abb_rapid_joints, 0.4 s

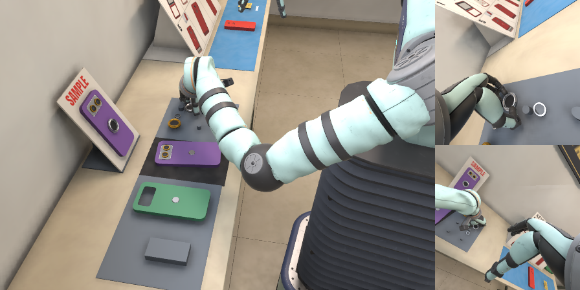R joints 122 52 -82 127 -132 102 -109, 407 -35 272, 0 0 -100, 100 0 0, 81, tips 13 -10 103, 18 89 104, 3 89 105. L joints 51 25 -38 85 63 -77 29, 568 47 -1, -1 -1 -100, -77 64 0, 18, tips 14 -17 91, 14 -59 91, 6 -37 58. Torso joints 230. Camera 209 797 660, 25 -67 -70, -94 -35 0
T_ROB_R: MoveAbsJ [122.1,52.0,-82.1,127.1,-131.7,102.2,-108.6], vmax, fine, tool0;
T_ROB_R: g_MoveTo 80.6;
T_ROB_R: Set_thumb [12.6,-10.3,103.3];
T_ROB_R: Set_index [17.8,89.0,104.3];
T_ROB_R: Set_middle [3.4,89.5,105.3];
T_ROB_L: MoveAbsJ [50.6,25.2,-37.7,85.1,63.2,-77.0,29.4], vmax, fine, tool0;
T_ROB_L: g_MoveTo 17.8;
T_ROB_L: Set_thumb [13.7,-17.4,90.9];
T_ROB_L: Set_index [14.4,-58.6,91.4];
T_ROB_L: Set_middle [5.6,-37.0,58.2];
Set_torso [230.3];

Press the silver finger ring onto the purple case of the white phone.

T_ROB_R: MoveAbsJ [122.1,52.0,-82.0,127.1,-131.7,102.2,-108.5], vmax, fine, tool0;
T_ROB_R: Set_thumb [12.6,-10.2,103.3];
T_ROB_L: MoveAbsJ [51.5,28.4,-36.1,90.6,67.5,-82.5,33.1], vmax, fine, tool0;
T_ROB_L: g_MoveTo 2.8;
T_ROB_L: Set_thumb [14.2,-24.6,89.0];
T_ROB_L: Set_index [15.4,-49.9,89.2];
T_ROB_L: Set_middle [5.6,-37.0,55.0];
